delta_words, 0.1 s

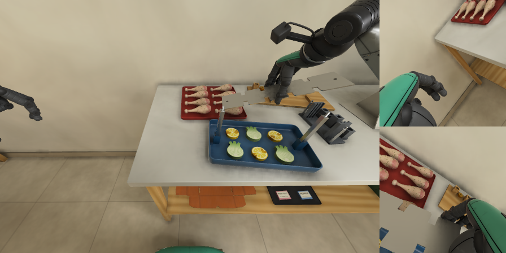R 267 227 386, -1 100 0, 12 0 99, 80, tips 15 1 125, 21 96 127, 4 95 126, -13 95 122, -28 96 106. L -408 222 225, 0 100 1, -35 1 -94, 64, tips 15 -7 124, 24 -86 126, 6 -86 126, -10 -40 66, -21 -39 59. Base. Head 0 34. Camera 426, 0 71 71, 100 0 0

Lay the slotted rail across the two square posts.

R left 12 near 45 tipaway 0 close 15t501539497i499485502m501491499r501495501l500499500 L near 1 tipaway 0 open 1t500499500r500500500l501500499 B500500500 E499500
